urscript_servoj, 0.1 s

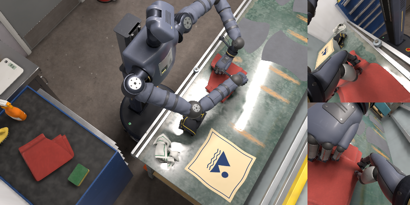R joints 71 -13 -91 59 78 -47 -9, 477 264 50, 0 0 -100, 17 99 0, 3, tips 19 43 121, 23 61 126, 5 60 125, -13 56 122, -28 57 109. L joints 39 80 -61 115 110 -62 -79, 344 289 51, 0 0 -100, 18 98 0, 1, tips 16 -44 121, 23 -61 126, 5 -60 125, -13 -56 122, -28 -56 109. Torso joints 689. Base. Camera 490 -644 1581, -22 31 -92, 84 55 -2
servoj([1.2351, -0.2299, -1.5810, 1.0325, 1.3538, -0.8255, -0.1579]) # right
rq_move(247) # right
set_thumb([0.019, 0.043, 0.121]) # right
set_index([0.023, 0.061, 0.126]) # right
set_middle([0.005, 0.060, 0.125]) # right
set_ring([-0.013, 0.056, 0.122]) # right
set_little([-0.028, 0.057, 0.109]) # right
servoj([0.6749, 1.3905, -1.0627, 2.0144, 1.9275, -1.0864, -1.3737]) # left
rq_move(252) # left
set_thumb([0.016, -0.044, 0.121]) # left
set_index([0.023, -0.061, 0.126]) # left
set_middle([0.005, -0.060, 0.125]) # left
set_ring([-0.013, -0.056, 0.122]) # left
set_little([-0.028, -0.056, 0.109]) # left
set_torso([0.689])
set_base([0.000, 0.000, 0.0000])

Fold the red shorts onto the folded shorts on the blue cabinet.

servoj([1.2814, -0.2220, -1.5493, 1.0704, 1.3615, -0.8723, -0.1258]) # right
rq_move(255) # right
set_thumb([0.021, 0.076, 0.101]) # right
set_index([0.020, 0.037, 0.115]) # right
set_middle([0.005, 0.048, 0.120]) # right
set_ring([-0.013, 0.055, 0.122]) # right
servoj([0.7107, 1.4219, -1.0251, 2.0513, 1.9633, -1.1343, -1.3375]) # left
rq_move(255) # left
set_thumb([0.020, -0.076, 0.102]) # left
set_index([0.020, -0.035, 0.115]) # left
set_middle([0.005, -0.048, 0.119]) # left
set_ring([-0.013, -0.053, 0.122]) # left
set_base([0.000, 0.000, 0.0002])
